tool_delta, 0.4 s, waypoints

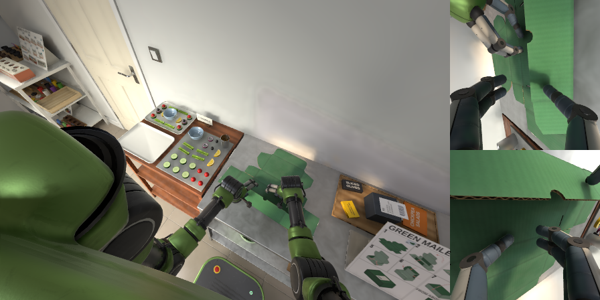R 256 922 405, -34 85 39, -81 -48 34, 36, tips 0 -27 145, 12 26 146, -12 26 146. L 130 875 401, 62 63 48, -49 78 -39, 60, tips 0 39 146, 12 -38 146, -12 -38 146. Base. Head 29 53. Camera 1814, 0 80 60, 100 0 0

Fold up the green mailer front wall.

R513494513498503502519t500481503i500500500m500500500 L499500502500500500502t500502499i500500500m500500500 B500500500
